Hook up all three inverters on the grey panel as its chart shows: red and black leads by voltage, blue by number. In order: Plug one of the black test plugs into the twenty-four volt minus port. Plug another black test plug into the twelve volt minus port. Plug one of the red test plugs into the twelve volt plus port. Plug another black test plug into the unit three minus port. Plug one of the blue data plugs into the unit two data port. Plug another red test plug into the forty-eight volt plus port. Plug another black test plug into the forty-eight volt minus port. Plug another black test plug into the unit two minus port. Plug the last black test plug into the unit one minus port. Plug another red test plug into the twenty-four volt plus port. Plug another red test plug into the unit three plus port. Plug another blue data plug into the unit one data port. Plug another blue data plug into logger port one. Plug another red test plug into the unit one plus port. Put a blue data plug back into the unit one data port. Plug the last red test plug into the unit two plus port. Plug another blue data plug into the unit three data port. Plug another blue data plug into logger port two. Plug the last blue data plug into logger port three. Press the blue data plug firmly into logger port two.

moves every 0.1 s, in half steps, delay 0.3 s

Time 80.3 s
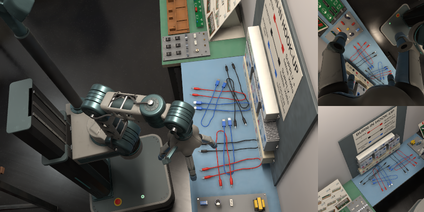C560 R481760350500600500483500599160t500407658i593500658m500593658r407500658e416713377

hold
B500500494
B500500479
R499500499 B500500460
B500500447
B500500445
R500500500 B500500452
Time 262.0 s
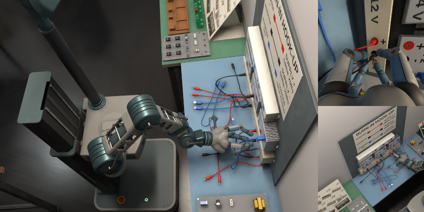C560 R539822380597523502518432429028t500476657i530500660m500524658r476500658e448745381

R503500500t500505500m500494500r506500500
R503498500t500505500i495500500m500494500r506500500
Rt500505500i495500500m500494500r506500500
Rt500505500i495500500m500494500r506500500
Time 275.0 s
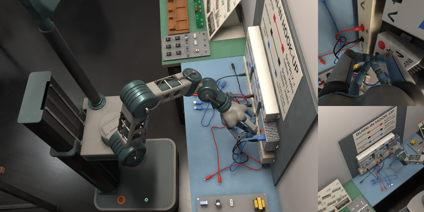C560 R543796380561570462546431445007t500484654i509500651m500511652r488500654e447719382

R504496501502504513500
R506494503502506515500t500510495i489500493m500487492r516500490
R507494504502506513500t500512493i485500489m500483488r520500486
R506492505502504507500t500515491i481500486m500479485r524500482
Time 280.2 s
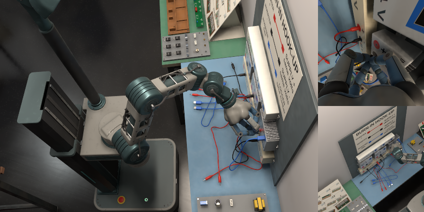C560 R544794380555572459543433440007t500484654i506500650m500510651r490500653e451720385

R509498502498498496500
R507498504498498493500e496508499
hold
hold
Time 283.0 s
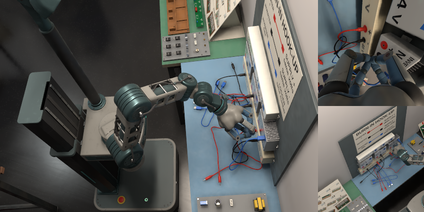C560 R540796380565569468550430449008t500484654i508500651m500512652r489500653e442718378

R508498500t500506497i494500496m500491494r511500493
R507500501
R506500500501502501500
R504498501502502504500
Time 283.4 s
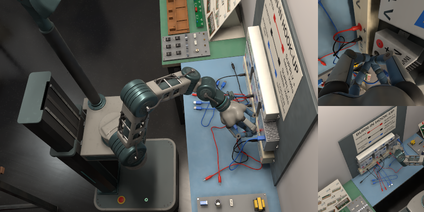C560 R543795380562567460540428443008t500484654i507500651m500511652r489500653e447720383

R504498501502502504500
R504496501500502503500
R504494504500502503500t500510495i490500494m500486492r515500490
R505492507t500513493i486500490m500482488r519500486
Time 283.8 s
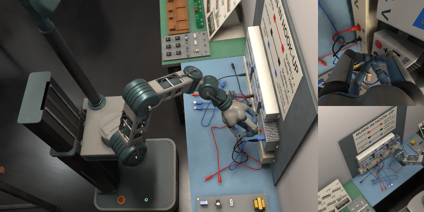C560 R543795380560569459541430442008t500484654i508500651m500512652r489500653e448720383

Rt500515491i482500487m500478485r523500483
R504496501t500518489i479500484m500475482r527500479
Rt500521487i476500481m500472478r530500476
R504500501t500522485i475500479m500470476r531500473
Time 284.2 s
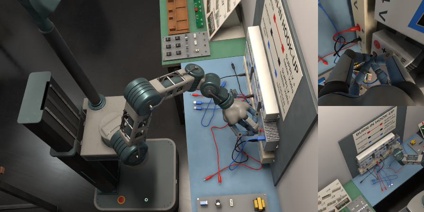C560 R544794380559570459541430441008t500484654i507500650m500511652r489500653e449720384

R506502503
R507502504
hold
R507498504
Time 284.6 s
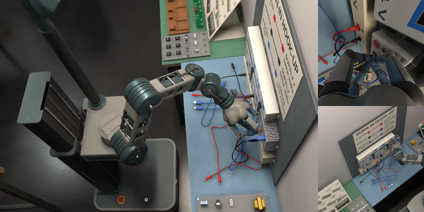C560 R544794380558570458541430441007t500484654i506500649m500511652r490500653e449721384

R506498503
R506498503
hold
hold
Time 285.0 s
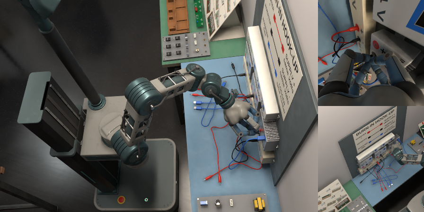C560 R545794380558570458541430441007t500484653i506500649m500511652r490500653e450721385

hold
R502500504498496490500
R500500506498492485500
R499500504496492483500
R500500503497494486500
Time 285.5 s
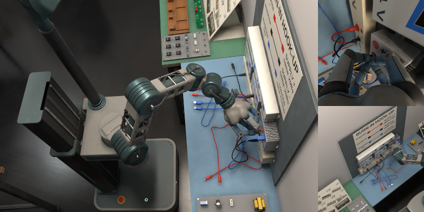C560 R545794380559569458541430441007t500484654i506500649m500511652r490500653e449721385

R503500503498496490500
R506498503
R507498504501498499500
Rt500522486i477500480m500471477r530500475
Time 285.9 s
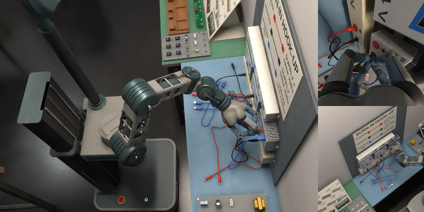C560 R544794380567562459536425445007t500484654i506500649m500511652r490500653e447720384

Rt500516491i485500488m500479485r521500484
Rt500503499i502500501m500497499r503500498
Rt500494503i516500507m500511505r488500504
R501502501500496497500t500492504i517500508m500512506r486500506
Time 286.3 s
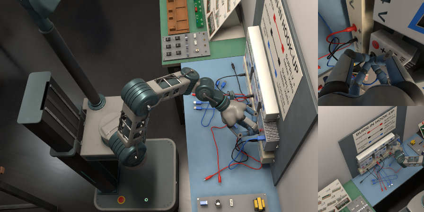C560 R544794380567562460536425445008t500484654i506500649m500511652r490500652e447720384

R490508496499484486500t500491504i514500506m500510504r484500506
R480512492499470469500t500496502r487500505
R471518490498460455500i507500502r492500502
R468522490496454448500t500501500i502500501r500500499
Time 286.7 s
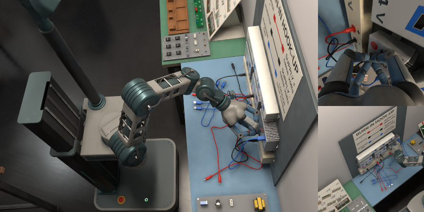C560 R545794381570560461536424446023t500478657i516500655m500520656r481500656e445720383

R471522490495456446500r504500498e503538503
R477520493494462454500
R486514498496476472500
R496508502t500506500i495500500m500495500r505500500
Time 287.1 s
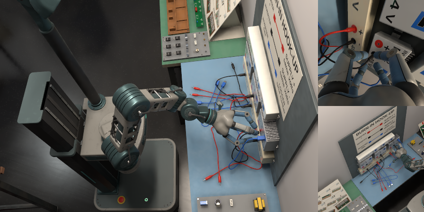C560 R541796379590537480525414455028t500476658i524500657m500523657r472500659e440721380

R503500500
Rt500506499i494500500m500495500r504500500
R503500500t500506499i494500500m500495500r505500500
Rt500506500i494500500m500495500r505500500
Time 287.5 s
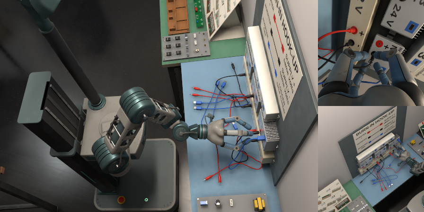C560 R538799379599517496514409461023t500479658i522500658m500521658r477500657e443729381

R501498501i494500500m500495500
R501498501t500505500i494500500m500495500r505500500
R503498500t500506500i494500500m500495500r505500500
R503498500t500506500i494500500m500495500r505500500
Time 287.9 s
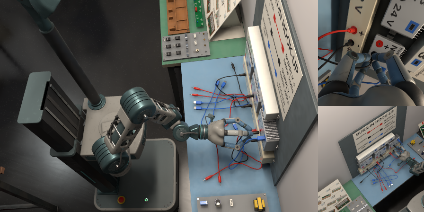C560 R538799379599517496514409461010t500486658i515500658m500516658r483500657e444729381

Rt500502500i498500499m500499500r505500500
R504498501t500500499r506500500
R511500502r507500499
R517500502t500503499i497500499m500497499r503500499
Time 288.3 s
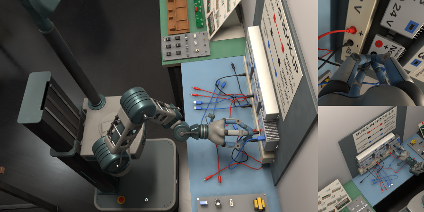C560 R539798379599517496514409461003t500490659i511500659m500512659r487500658e444729381

R518500501t500515493i480500489m500480489r519500488
R521502500t500516491i479500487m500478487r521500486
R523502502t500511494i485500492m500485492r515500491
R521504500
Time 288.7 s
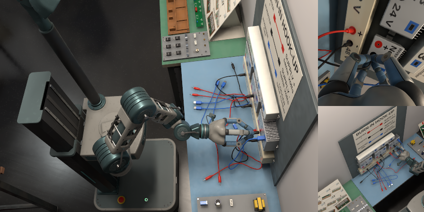C560 R540798379599517496514409461003t500490658i510500658m500512658r489500659e445729381

Rt500509495i488500494m500487493r512500493
Rt500507496i491500496m500490495r509500495
hold
hold
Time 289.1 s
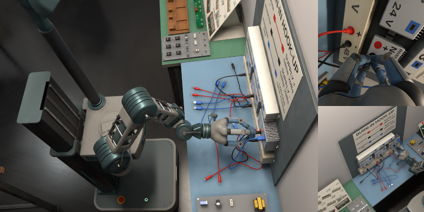C560 R541798380599516496514409461002t500491658i509500657m500512658r489500658e446729381

R507502498
R501502499t500507497i492500496m500491496r509500495
R497502497t500502498i497500498m500496497r504500497
R496502499t500493499i506500499m500504499r495500498
R493500499t500487499i513500500m500510499r489500499
R490496499500502503500t500494500i506500500m500504500r496500500
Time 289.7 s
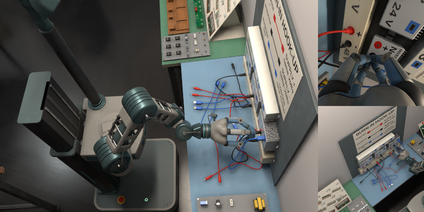C560 R541798380599516496513409461002t500490658i510500657m500512658r489500658e445729381

R485488502499506513500t500489501i512500501m500511501r489500501
R479482508500510524500t500494500i507500500m500507500r493500500
R475482507501508523500m500506500r494500500
R473484503501504514500t500500499i501500500m500501500r499500500
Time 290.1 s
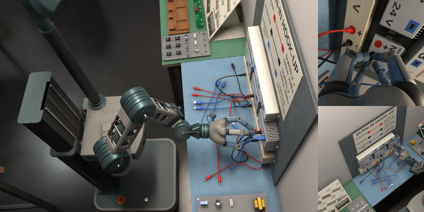C560 R539797379598520494516409461019t500480658i519500657m500519657r481500657e442726380

R463486502503502511500t500501500
R451488509506500514500i500500501r501500500
R434500521509502519500t500505498i491500496m500491496r509500496
R425514529514504526500t500501500i499500500m500499500r501500500e427486474
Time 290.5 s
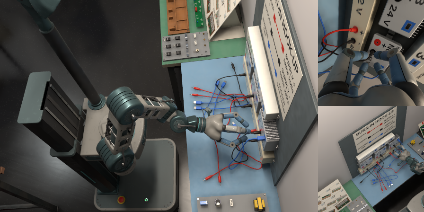C560 R534794380595531491525412460029t500476657i524500657m500524657r476500657e435720377

R420536543516504533500t500506497i489500495m500489495r511500495e435492482
R417552552517504537500t500511495i483500491m500483491r517500491e459496492
R429568560517506540500t500501500i498500500m500498500r502500500
R442574561519508542500t500503499i495500498m500496498r504500498
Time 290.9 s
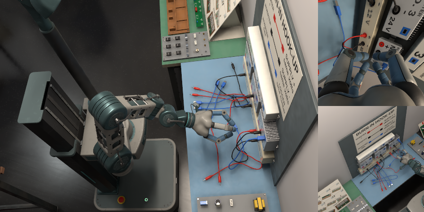C560 R517797386587548493539422451021t500479656i520500656m500519656r481500656e419715370

R455580564519508544500t500492504i511500505m500511505r489500505
R469584564518510546500i509500504m500509504r491500504
R480578558515510540500
R485568549513508533500t500498501
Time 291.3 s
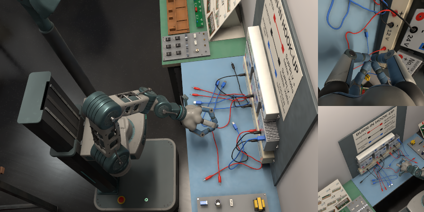C560 R504813399569572497556443440011t500483655i513500653m500514653r487500653e420715373

R490554534510504525500
R494546522506502517500
R496544510
R499546504
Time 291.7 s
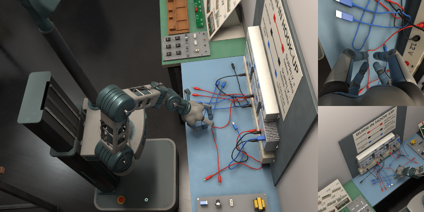C560 R500828409550587500564464432025t500478657i522500657m500522657r479500657e430719380

R500542500
R500532500t500505500i495500500m500495500r504500500
R500518500
R500514497i495500500m500495500
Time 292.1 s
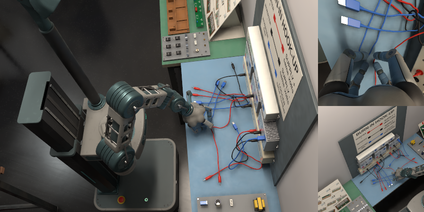C560 R500836411547588501564467431025t500478657i522500657m500522657r478500657e434721383

Rt500502502i495500500m500495500r501500502
Rt500501502i495500500m500495500r501500502
Rt500502502i495500500m500495500r501500502
Rt500502501i495500500m500495500r502500502
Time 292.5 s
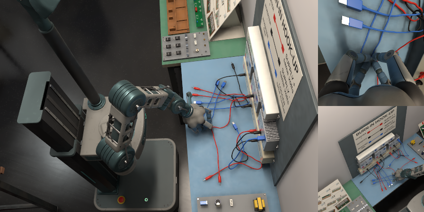C560 R499838411547588502564467431011t500486656i516500657m500517657r485500656e436723385

Rt500503501i495500500m500495500r502500502
Rt500504501i494500500m500494500r503500501
R503510497t500504500i493500499m500493499r504500500
Rt500506499i492500498m500492498r505500500
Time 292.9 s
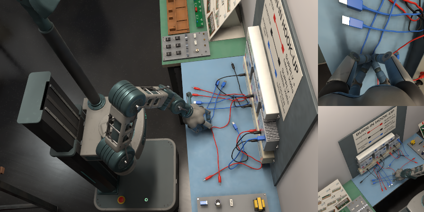C560 R499838411547588502564467431004t500490657i513500658m500512658r489500657e436723385

Rt500507499i490500498m500491498
Rm500490498r506500500
Rt500508498i490500497r507500499
Rr508500499
Rt500511494i482500491m500483491r513500493
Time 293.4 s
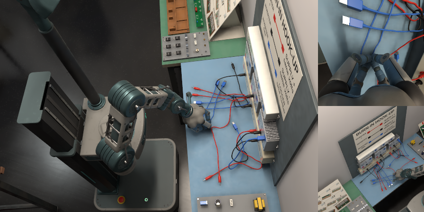C560 R499838411547588502564467431001t500491659i512500661m500511661r489500659e436723385

Rt500523485i464500476m500465476r530500479
Rt500534475i450500458m500451458r544500462
Rt500537472i447500451m500448452r548500456
Ri448500452r547500457
hold
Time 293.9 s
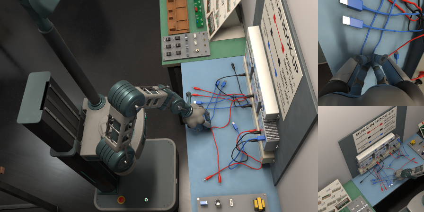C560 R499838411547588501564467431000t500492659i510500661m500509661r491500659e436723385

hold
hold
hold
hold
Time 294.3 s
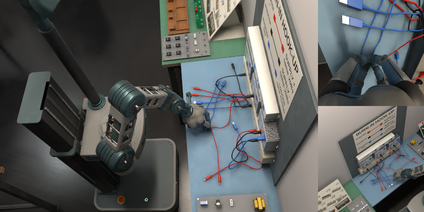C560 R499838411547588501564467431000t500492659i509500661m500508661r491500659e436723385

hold
R503512497
R502510491
R498508482
R493506464499498501500
R485504448499494501500
R480504439499490501500
R480504439500490500500
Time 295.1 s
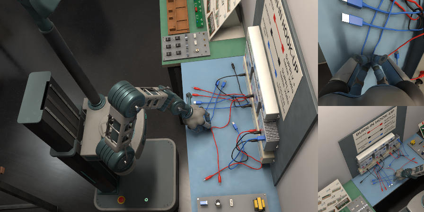C560 R499838409547588502565467431000t500492659i509500661m500508661r491500659e435722384

R482504437500492500500
R484504437499492501500
R487504437499494501500e480498466
R489504438499494501500e476502467
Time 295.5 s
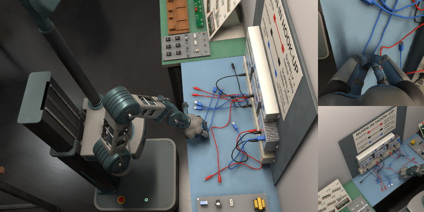C560 R495838397547588505569467436000t500492659i509500661m500508661r491500659e431720375

R487504437e477502468
R490504440499496501500e480504471
R491504451
R493504464500498500500t500534474i450500454m500450454r546500458
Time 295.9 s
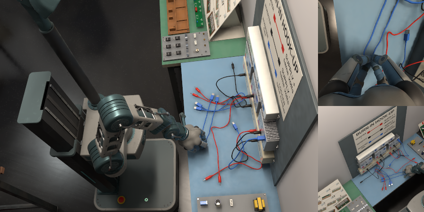C560 R493838385546588507572467439000t500492659i509500661m500508661r491500659e427719368

R496504480t500524481i461500468m500463468r535500471
Rt500500495i490500489m500491489r509500490
Rt500486498i513500497m500514497r488500498
Rt500484500i514500498m500514498r486500500
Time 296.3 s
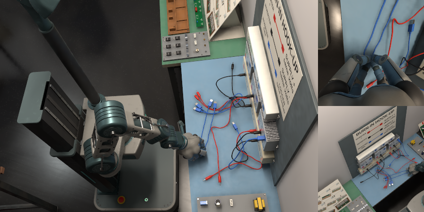C560 R492838378546588508573467440000t500492659i509500661m500508661r491500659e424719365

Rt500484501i512500499
Rt500486502r490500502
Rt500488502m500503500r491500502
R497504500499498501500t500489502i502500500m500502500r490500502
